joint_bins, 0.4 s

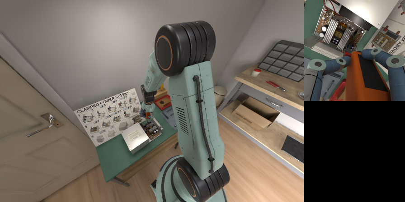R joints 9 23 122 5 28 -13, 411 -60 150, 5 2 -100, 100 0 5, 33, tips 0 -15 144, 28 7 145, -22 20 145. Torso joints 317. Base. Camera 34 165 769, 56 -39 -73, -57 -82 0

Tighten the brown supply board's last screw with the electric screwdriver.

128 132 128 129 124 127 32 128 128 128 128 128 128 128 128 128 128 128 128 128
